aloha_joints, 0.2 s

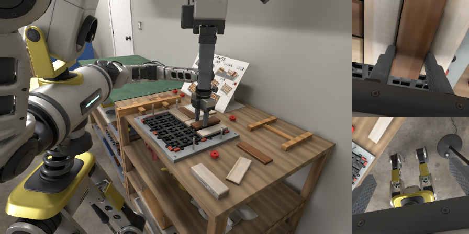R joints 152 16 -121 75 -32 100 -132, 394 -86 1258, 0 0 -100, 0 -100 0, 110. L joints 60 68 -58 105 81 -97 71, 416 349 916, 0 0 -100, 61 -79 0, 45. Torso joints 392. Base. Camera 378 -479 1364, -8 88 -46, 99 10 2
[1.054, 1.179, -1.007, 1.830, 1.410, -1.699, 1.246, 0.41, 2.650, 0.271, -2.116, 1.306, -0.565, 1.752, -2.312, 1.00, 0.392, 0.000, 0.000, 0.000]

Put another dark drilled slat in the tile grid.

[1.041, 1.178, -1.012, 1.829, 1.399, -1.681, 1.245, 0.33, 2.650, 0.271, -2.116, 1.306, -0.565, 1.752, -2.312, 1.00, 0.392, 0.000, 0.000, 0.000]
